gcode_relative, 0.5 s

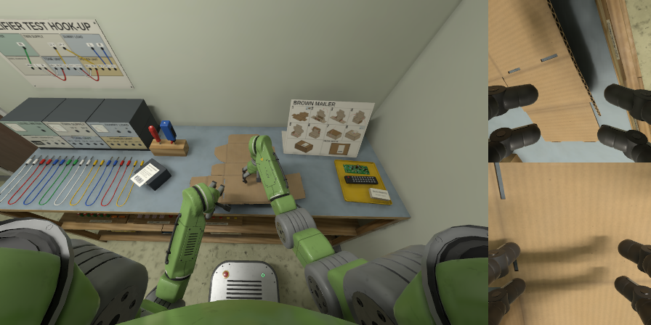R 534 -49 43, 1 2 -100, -4 100 2, 83, tips 18 -50 147, 18 50 146, -18 50 146, -18 -50 147. L 389 139 100, 38 1 -92, -85 39 -35, 50, tips 19 34 135, 18 -32 131, -18 -32 131, -18 32 131. Base. Camera 106 2 777, 58 1 -81, 2 -100 0

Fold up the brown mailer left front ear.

T1 G91 G1 X-1.2 Y-1.0 Z-1.7 A-0.4 B-0.2 C0.0 S83.2
T2 G91 G1 X-4.2 Y2.0 Z-0.9 A-1.1 B-0.8 C1.6 S44.7
T2 M100 (thumb) 0.0 -3.7 -4.2
T2 M100 (index) 0.0 -0.7 0.1
T2 M100 (middle) 0.0 -1.0 0.3
T2 M100 (ring) 0.0 1.0 0.1
